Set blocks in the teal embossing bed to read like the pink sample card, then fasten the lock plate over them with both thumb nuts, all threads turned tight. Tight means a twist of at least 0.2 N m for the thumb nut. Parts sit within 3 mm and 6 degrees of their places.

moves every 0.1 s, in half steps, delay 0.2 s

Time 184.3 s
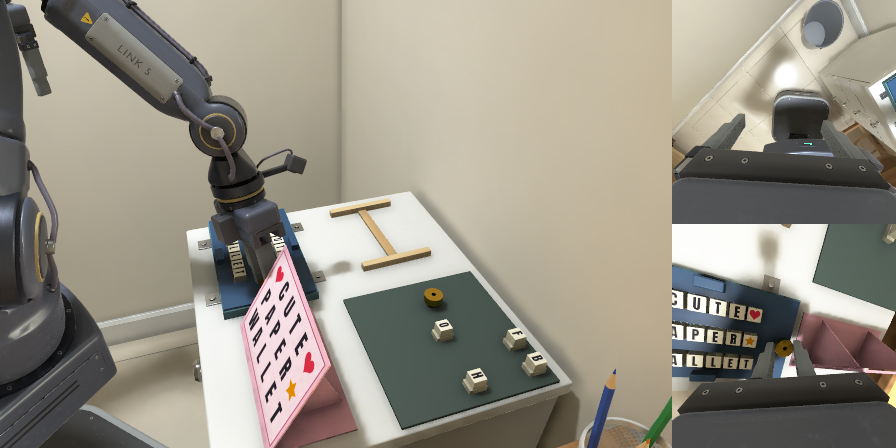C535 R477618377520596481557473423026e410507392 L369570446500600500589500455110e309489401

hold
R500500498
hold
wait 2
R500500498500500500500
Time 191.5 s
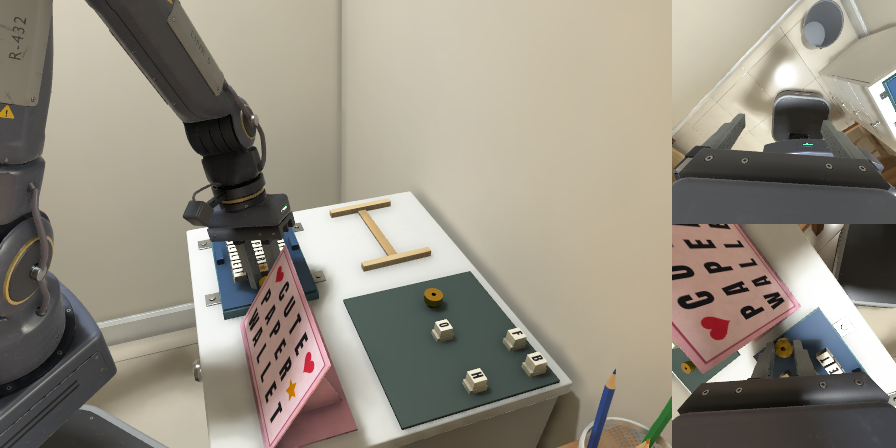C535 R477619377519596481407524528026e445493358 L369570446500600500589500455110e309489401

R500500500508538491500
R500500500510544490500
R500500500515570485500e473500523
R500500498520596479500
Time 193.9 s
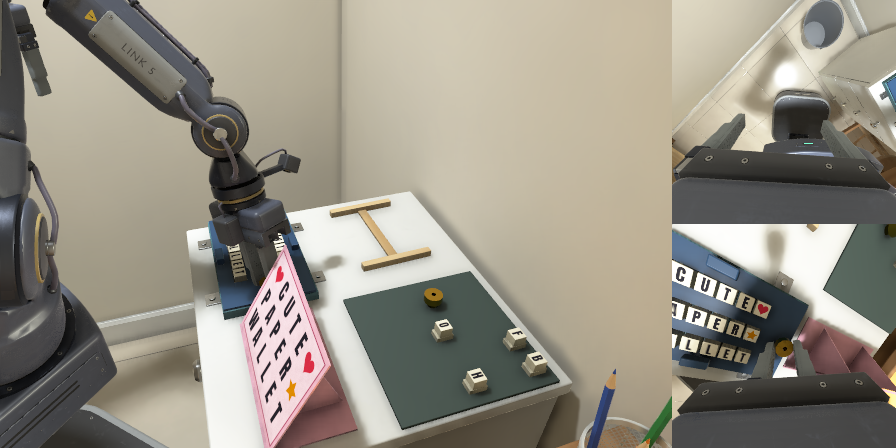C535 R477618377520596482567473431026e412505390 L369570446500600500589500455110e309489401

R500500498500496500500
hold
hold
hold
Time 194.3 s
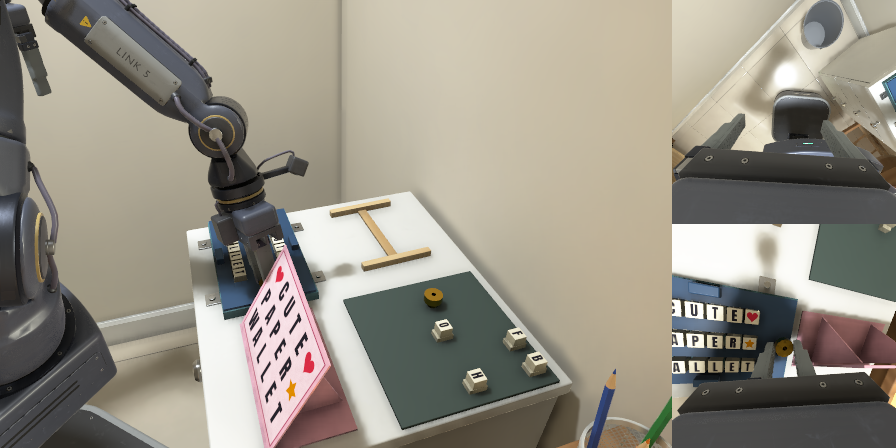C535 R477618377520596482552474419026e410507392 L369570446500600500589500455110e309489401

hold
R500500498502510498500e489514514
R500500498505522497500
R500500498505528495500e479526524
R500500498503528494500e476532528
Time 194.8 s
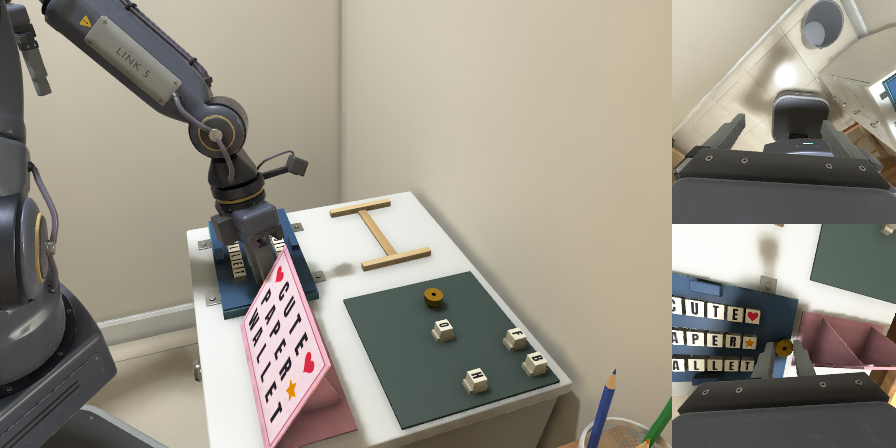C535 R477618377520596482551474418026e410508393 L369570446500600500589500455110e309489401

R500500498503528493500e474536530
R500500498505526493500
R498502498503516496500
R498502498
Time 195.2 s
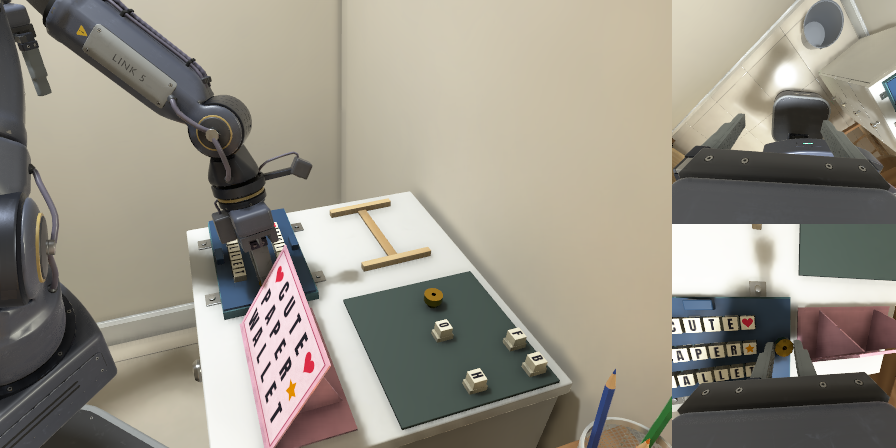C535 R477618377520596482534476409027e405513398 L369570446500600500589500455110e309489400

R498502498500502500500
R500502498500502500500
Re498508508
R498502498502508498500
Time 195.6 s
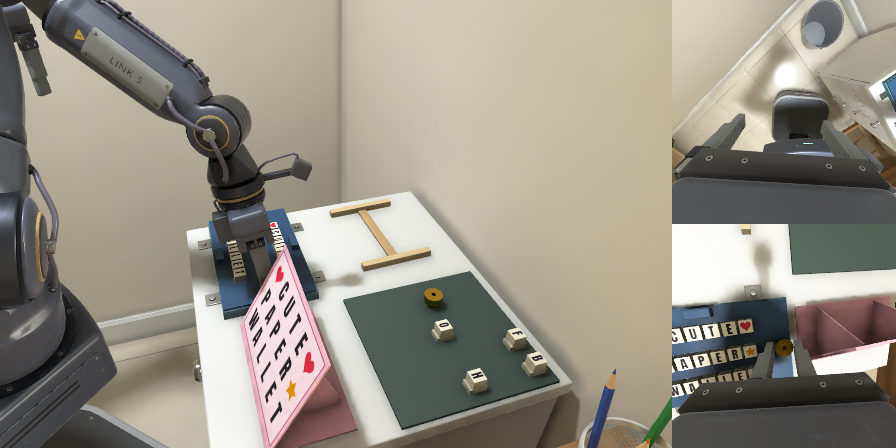C535 R477618377520596482527477407027e404515399 L369570446500600500589500455110e309489401

R498502498503514496500e489522516
R498502498503516496500e486528520
R500502498502516498500
Re494518511
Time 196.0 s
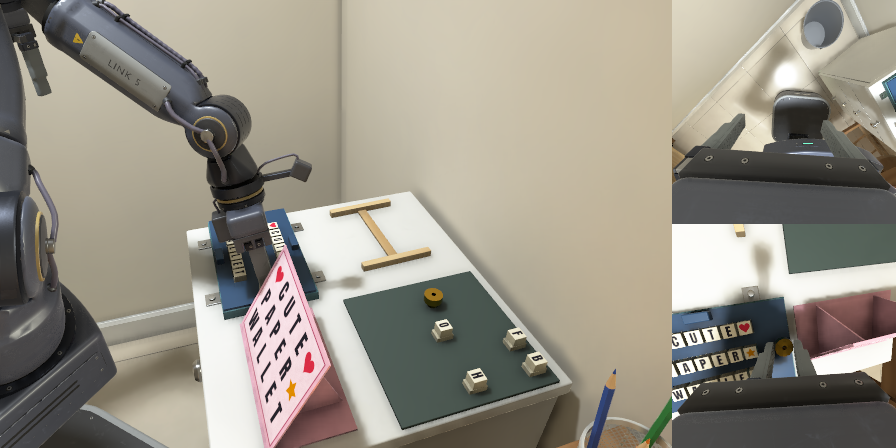C535 R477618377520596482522478405027e403516400 L369570446500600500589500455110e309489401

hold
hold
hold
R500500498
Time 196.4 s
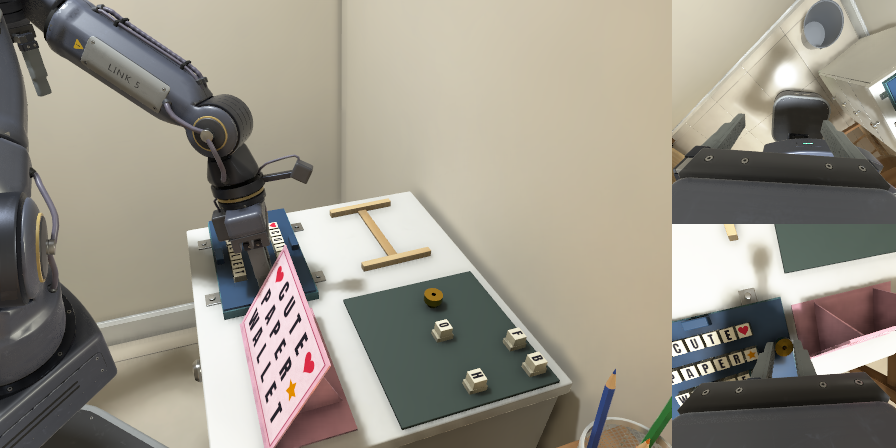C535 R477618377519596482515479404027e402520402 L369570446500600500589500455110e309489400

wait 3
R500500498500500500510
R500500498500500500506
hold
hold
R500500498500498500500
R500500498495478503500
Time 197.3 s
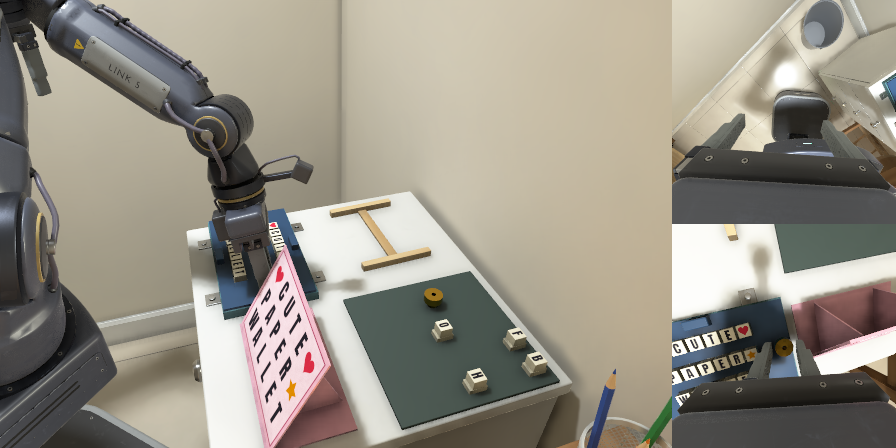C535 R477618377519596482515479404036e402520402 L369570446500600500589500455110e309489400

R498500498490452508500
R498500498488436512500
R500500498487434514467
R500500498490454508500
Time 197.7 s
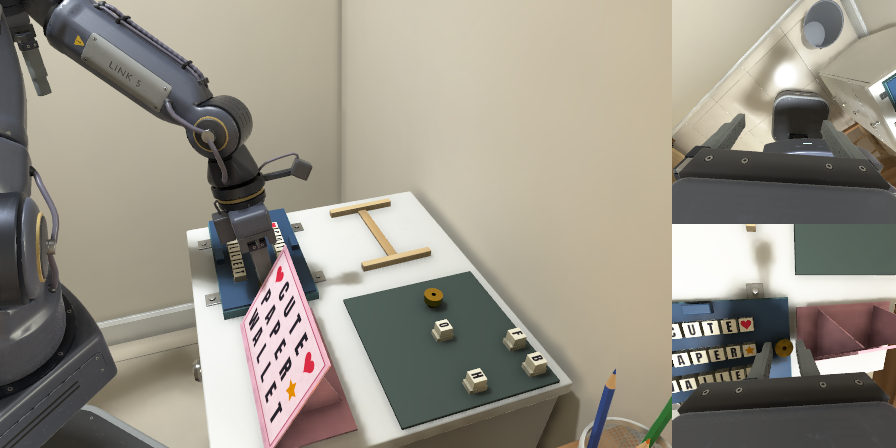C535 R477618377520596482538475411033e403518401 L369570446500600500589500455110e309489400

hold
R500500498498496500500
hold
R500500498502508498500
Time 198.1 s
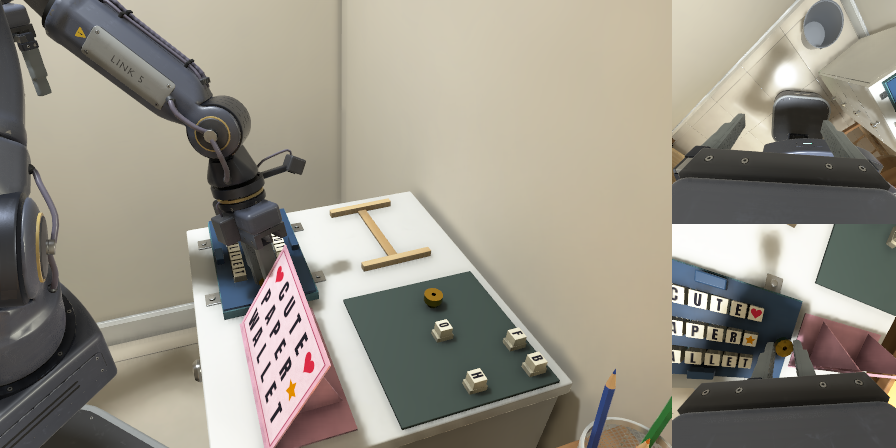C535 R477618377520596482561473425026e405513397 L369570446500600500589500455110e309489400

R500500498503518496500
R500500498505526495500
R500500498505528493500
R498500498505530493500
R498500498505530495500
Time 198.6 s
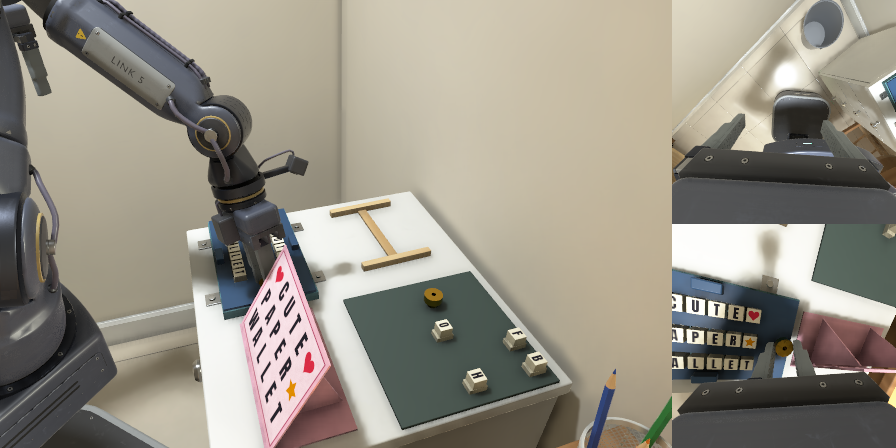C535 R477618377519596482553474419026e405514398 L369570446500600500589500455110e309489400

R500500498503520496500
hold
R500502498500504498500
hold
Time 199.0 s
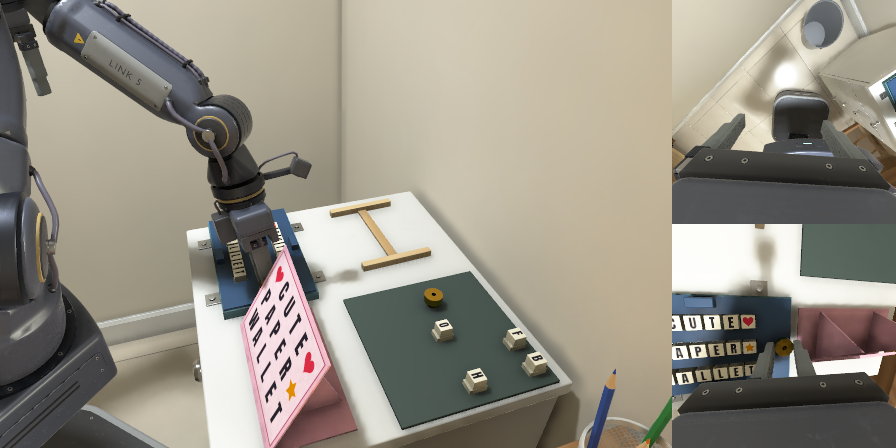C535 R477618377519596482538476411026e403517400 L369570446500600500589500455110e309489400

R500500498500500500500
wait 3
R500500498500500500510
R500500498500500500507
hold
hold
